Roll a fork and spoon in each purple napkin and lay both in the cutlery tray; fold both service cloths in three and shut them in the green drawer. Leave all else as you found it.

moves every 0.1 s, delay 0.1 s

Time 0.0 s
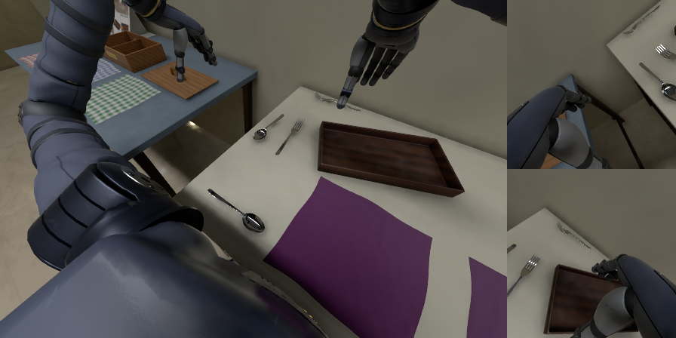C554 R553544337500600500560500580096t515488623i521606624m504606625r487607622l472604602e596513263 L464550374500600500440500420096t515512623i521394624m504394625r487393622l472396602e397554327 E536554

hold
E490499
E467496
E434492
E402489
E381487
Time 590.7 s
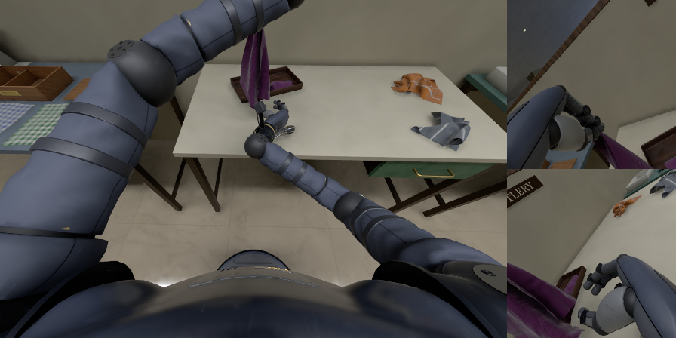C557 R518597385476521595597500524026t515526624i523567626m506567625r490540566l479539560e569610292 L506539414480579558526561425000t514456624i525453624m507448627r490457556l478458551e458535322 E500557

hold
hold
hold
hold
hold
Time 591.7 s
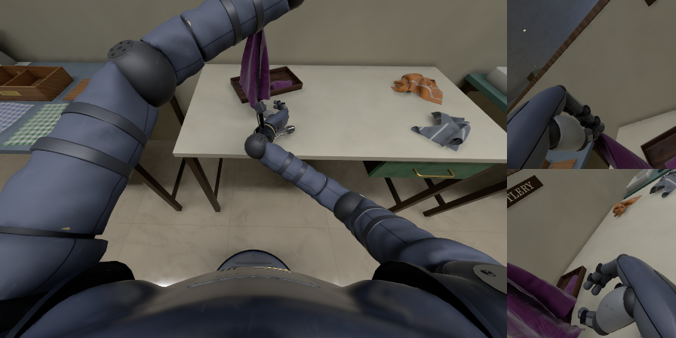C557 R518597385476521595597500524026t515526624i523567626m506567625r490540566l479539560e569610292 L506539414480579558526561425000t514456624i525453624m507448627r490457556l478458551e458535322 E500557

hold
hold
L501500499501503506500e496495500
L502500499502507513500e492491500
L502499499502508515500
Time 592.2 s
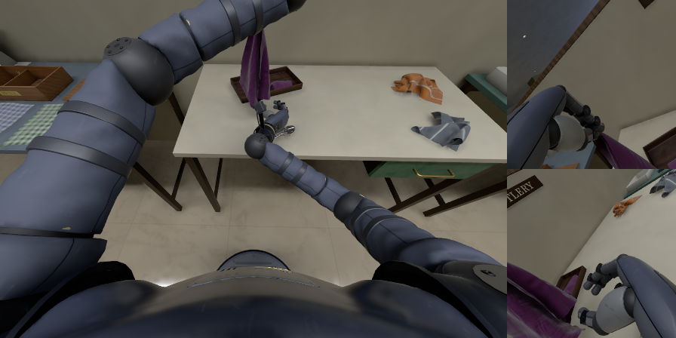C557 R518597385476521595597500524026t515526624i523567626m506567625r490540566l479539560e568610292 L506539414477577560519564425000t514456624i525454624m507448627r490457556l478458551e457534322 E500557

L502500499502508515500
L503500499502509516500
L503500499502509516500
L502500498502508515500
L502500498502508515500
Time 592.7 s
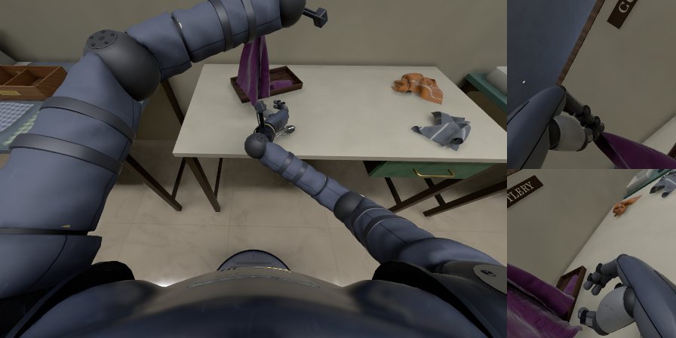C557 R518597385476521595597500524026t515526624i523567626m506567625r490540566l479539560e569610292 L507538414466566567487568427000t514456624i525454624m507448626r490457556l478458551e452532322 E500557

L502501499502508515500
L502501499502509515500
L502500499502509515500
R500500500 L502500498501508515500
L502501498501508515500
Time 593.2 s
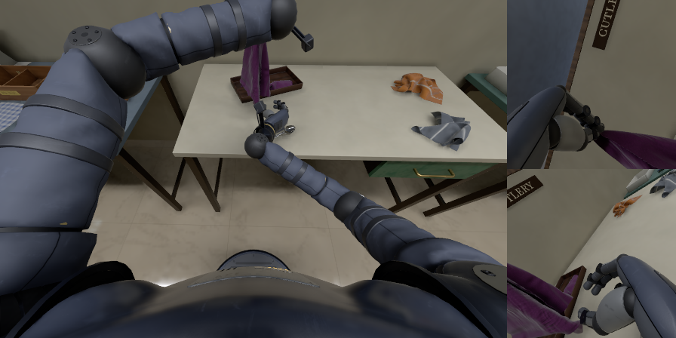C557 R518597385476521595597500524026t515526624i523567626m506567625r490540566l479539560e569610292 L508538414460552576457562435000t514456624i525454624m507448626r490457556l478458551e446531322 E500557

L502501499502509515500
L502501499502509515500
L501500499502508515500
L501500498502508515500e492491498
L501501499502509515500
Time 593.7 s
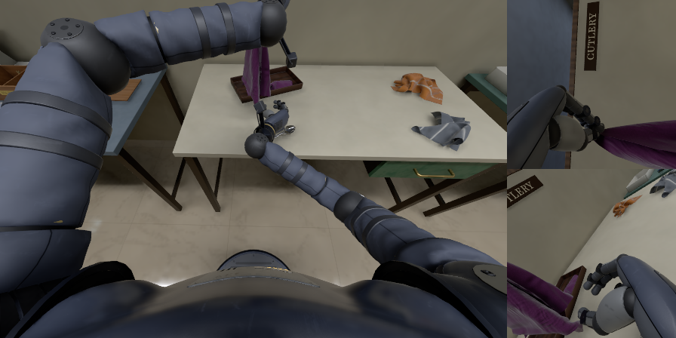C557 R518597385476521595597500524026t515526624i523567626m506567625r490540566l479539560e569610292 L509538413459537584431547446000t513456624i525454624m507448626r490457556l478458551e441529321 E500557

L501501499502509515500
L501501499502508515500
L501500499501508515500
L501500499501509515500
L501500498502509515500e494488496
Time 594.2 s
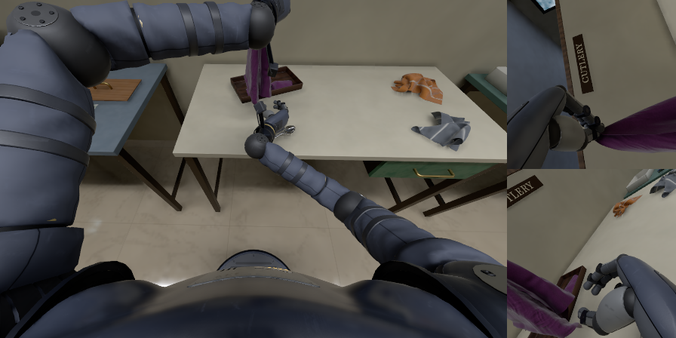C557 R518597385476521595597500524026t515526624i523567626m506567625r490540566l479539560e569610292 L510538413465522591412526460000t513456624i525454624m507448626r490457556l478458551e437525320 E500557

L500500498502508515500
L500500499502508515500
L501500499502508514500
L501500500501505509500
L500500500
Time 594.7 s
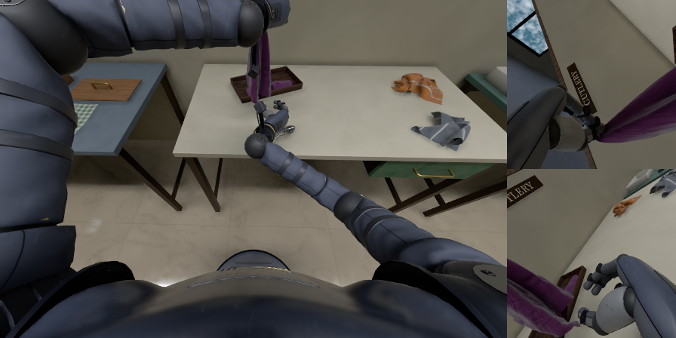C557 R518597385476521595597500524026t515526624i523567626m506567625r490540566l479539560e569610292 L511538413475510596403501475000t513456624i525454624m507448626r490457556l478458551e434519318 E500557

hold
hold
hold
hold
hold
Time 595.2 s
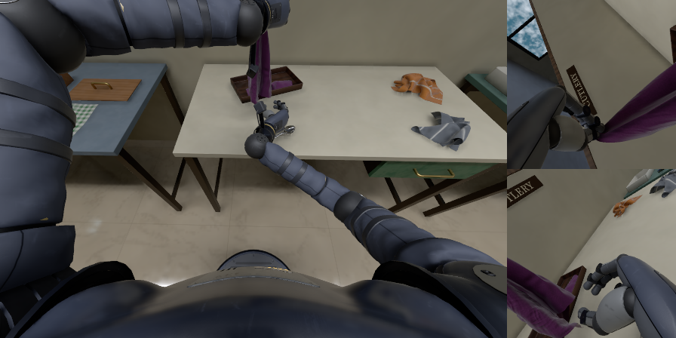C557 R518597385476521595597500524026t515526624i523567626m506567625r490540566l479539560e569610292 L511538413475510596403500475000t513456624i525454624m507448626r490457556l478458551e433518318 E500557

hold
hold
hold
hold
hold
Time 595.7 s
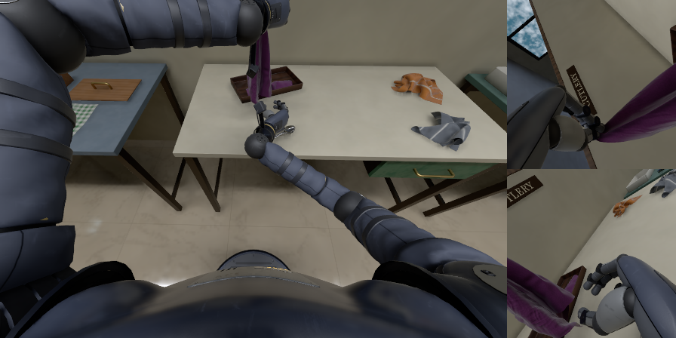C557 R518597385476521595597500524026t515526624i523567626m506567625r490540566l479539560e569610292 L511538413475510596403500475000t513456624i525454624m507448626r490457556l478458551e433518318 E500557

hold
hold
hold
hold
hold
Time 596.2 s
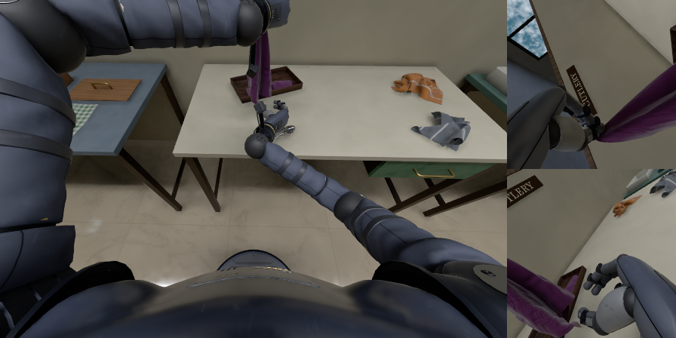C557 R518597385476521595597500524026t515526624i523567626m506567625r490540566l479539560e569610292 L511538413475510596403500475000t513456624i525454624m507448626r490457556l478458551e433518318 E500557

hold
hold
hold
hold
hold
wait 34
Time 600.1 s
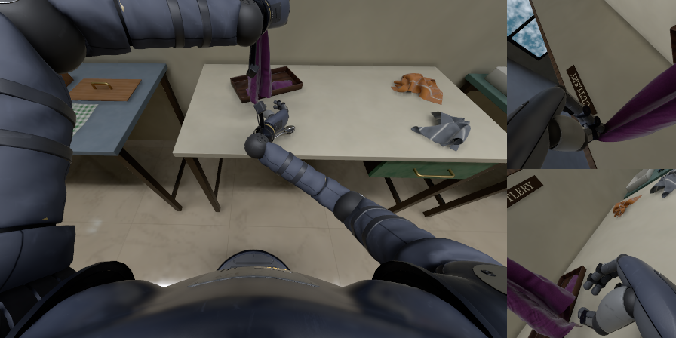C557 R518597385476521595597500524026t515526624i523567626m506567625r490540566l479539560e569610292 L511538413475510596403500475000t513456624i525454624m507448627r490457556l478458551e433518318 E500557

hold
hold
hold
hold
hold
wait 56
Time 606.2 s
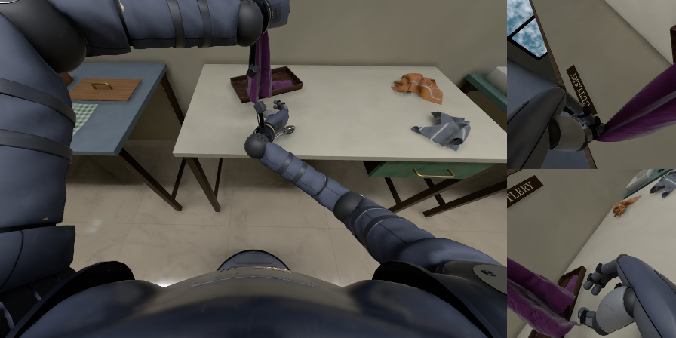C557 R518597385476521595597500524026t515526624i523567626m506567625r490540566l479539560e569610292 L511538413475510596403500475000t513456624i525454624m507448627r490457556l478458551e433518318 E500557

hold
hold
hold
hold
hold
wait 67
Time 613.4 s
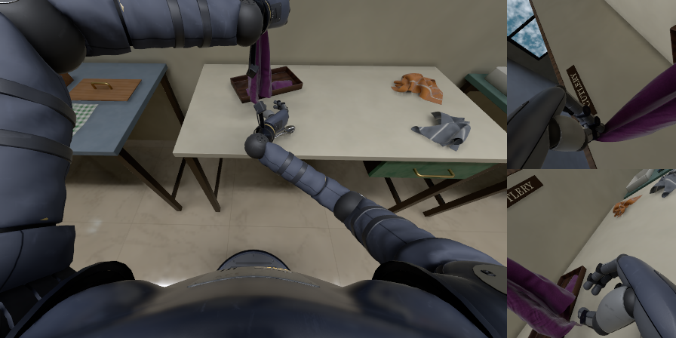C557 R518597385476521595597500524026t515526624i523567626m506567625r490540566l479539560e569610292 L511538413475510596403500475000t513456624i525454624m507448627r490457556l478458551e433518318 E500557

hold
hold
hold
hold
hold
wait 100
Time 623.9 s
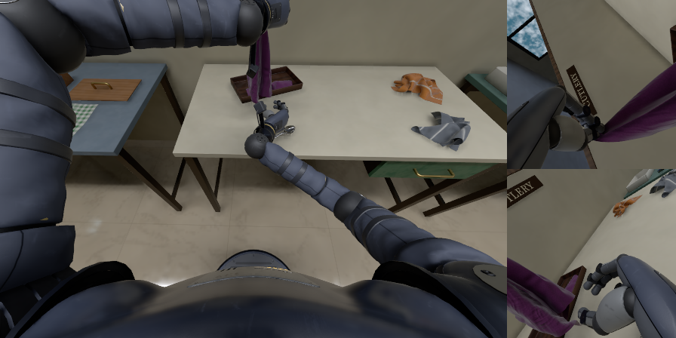C557 R518597385476521595597500524026t515526624i523567626m506567625r490540566l479539560e569610292 L511538413475510596403500475000t513456624i525454624m507448627r490457556l478458551e433518318 E500557

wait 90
R501500499 L500500499500501500500
R506498493500498500500 L499499497500505500500
R512497486500496500500 L497499495500509500500
R514497483500495500500 L496499493500511500500
R514497484500495500500 L496498493500511500500
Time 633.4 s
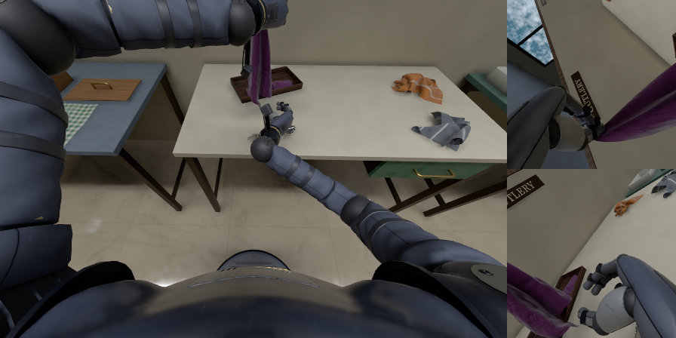C557 R521596381472521594596500528026t515526624i523567626m506567625r490540566l479539560e573611290 L511538411484510598401500484000t513456624i525454624m507448627r490457556l478458551e430519317 E500557

R514497485500496500500e524499490 L497498494500512500500
R513498486500496500500 L497499494500512500500
R511498488500495500500 L497499494500511500500
R511498490500495500500 L497499494500511500500
R509498493500496500500 L496499494500511500500
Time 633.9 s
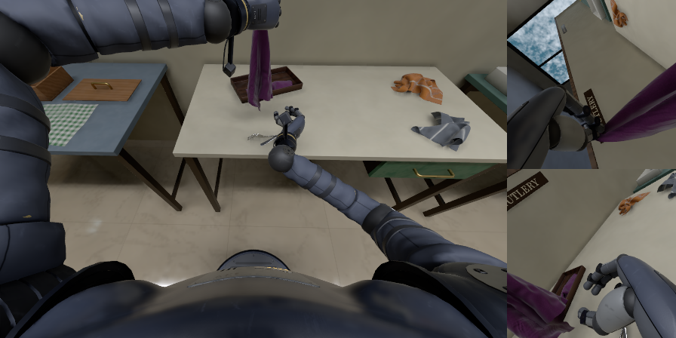C557 R528595373464521591593500537026t515526624i523567626m506567625r490540566l479539560e586611284 L510537408506510599400500506000t513456624i525454624m507448627r490457556l478458551e420521315 E500557

R508498495501496500500t500496500i500505500m500505500 L496499495500512500500
R506499497501495500500t500491500i500510500m500510500 L496498495500512500500
R505500499500494500500 L496498495500511500500
R505499499500494500500 L498499494500511500500
R506499499500494500500i500501500 L497499495500511500500
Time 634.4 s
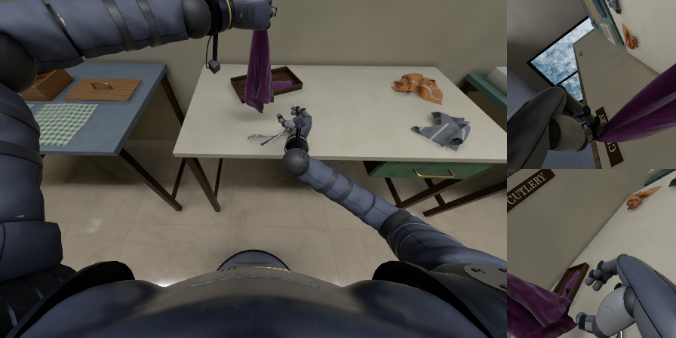C557 R531594371455521587589500546043t515518624i523577626m506576625r490540566l479539560e595609280 L509537405528510596404500528000t513456624i525454624m507448627r490457556l478458551e413523314 E500557

R505498500500494500500 L497499495500511500500
R504498500500494500500e517490498 L497499495500512500500
R504499500500494500500 L497499495500512500500
R504500500500494500500 L497498495500511500500
R504499499500493500500 L497498495500511500500
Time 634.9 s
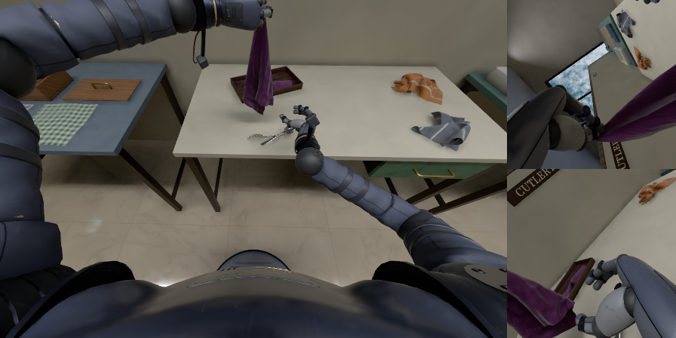C557 R534594371446521581583500556045t515517624i523577626m506577625r490540566l479539560e603605277 L508536401548510587412500548000t513456624i525454624m507448627r490457556l478458551e411526313 E500557

R504499499500493500500 L497499495500511500500
R504499499500494500500 L497499495500511500500
R504500500500494500500 L497499495500512500500
R504500500500494500500 L498499496500512500500
R504499500500494500500e509495494 L498499496500511500500
